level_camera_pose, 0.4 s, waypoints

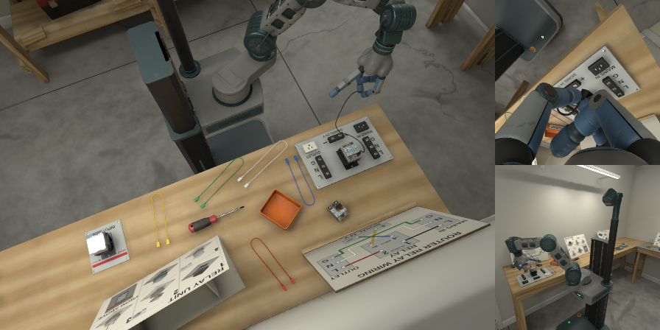R 316 970 657, -17 96 -24, 40 -15 -90, 0, tips 0 -6 156, -24 0 99, 0 14 156, -126 0 136. Base. Camera 1996, -7 92 38, 100 7 0
R579743414483596476540485410000t500500500i500500500m500500500r500500500 B500500500

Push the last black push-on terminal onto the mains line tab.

R592745404484598486566500425000t500511494m500487493
